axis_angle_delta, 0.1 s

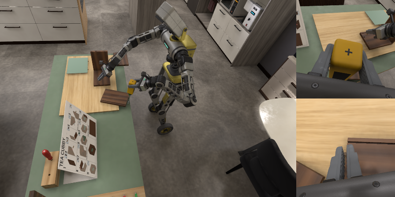R 670 2 953, 70 10 -71, 15 -99 0, 6. L 483 320 1178, 73 -50 -47, -57 -82 0, 42. Base. Camera 709 1097 2019, -27 -58 -77, -95 30 11

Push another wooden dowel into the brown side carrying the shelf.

right position: 0.5 0.1 -1.1; gripper: 0.0
left position: 0.0 0.0 0.1; rotation: -0.39 -0.92 0.09 0.1; gripper: 3.2
base: 0.0 0.0 0.0
